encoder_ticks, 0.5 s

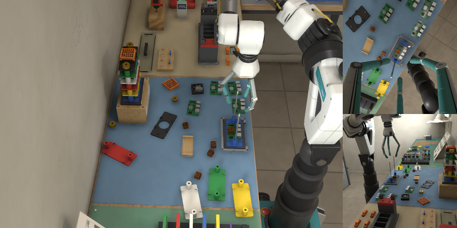R joints 116 50 -101 140 -74 84 88, 263 -127 202, 1 0 -100, -100 3 -1, 62, tips 0 -36 200, 32 19 200, -33 19 200. Torso joints 378. Base. Camera 435 868 1283, 5 -65 -76, -100 -4 -2
3369,2619,904,3636,1208,3002,3055,62,0,-36,200,32,19,200,-33,19,200,378,0,0,2048

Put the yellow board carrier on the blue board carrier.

3357,2383,941,3546,1230,2914,3087,30,0,-21,199,18,10,199,-18,10,199,378,0,0,2048
